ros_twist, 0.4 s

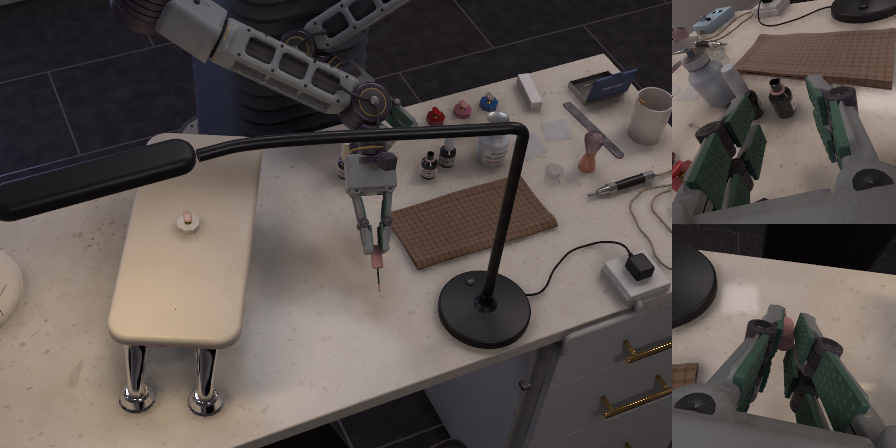R 778 -119 852, 78 -24 -57, -29 -96 0, 12. L 527 35 835, 78 48 -40, 53 -85 0, 48. Camera 1794 -678 2183, -60 29 -74, 40 92 3

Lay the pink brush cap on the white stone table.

right_twist: {linear: {x: 0.080, y: -0.063, z: -0.103}, angular: {x: -0.16, y: -0.48, z: -0.17}}
right_gripper: {position: 0.000}
left_twist: {linear: {x: -0.007, y: -0.006, z: 0.011}, angular: {x: 0.00, y: 0.00, z: 0.00}}
left_gripper: {position: 0.048}
